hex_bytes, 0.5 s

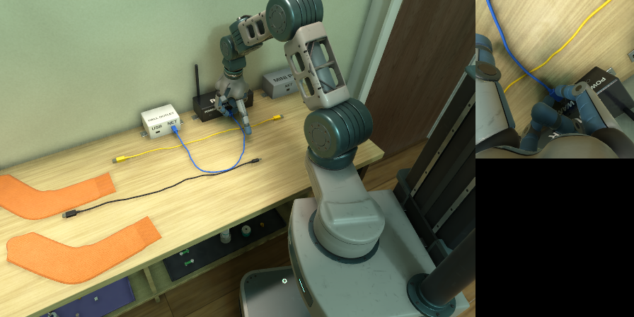R -8 761 950, -5 99 9, -48 -10 87, 84, tips 0 -126 136, 14 0 158, 0 -23 98, -15 0 158. Base. Camera 1551, 2 73 69, 100 -2 0

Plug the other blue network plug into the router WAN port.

7FF80F8038008008007AD800800800800800800800800800800800800800800800
